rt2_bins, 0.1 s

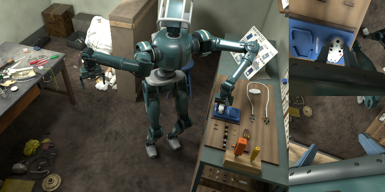R 164 -571 345, 0 0 -100, 0 100 0, 110. L 407 208 74, 1 -1 -100, -64 -77 0, 35. Base. Camera 1252 -659 1253, -68 25 -69, 35 94 0

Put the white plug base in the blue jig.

0 128 128 128 128 128 128 0 128 128 128 128 128 128 255 128 128 128
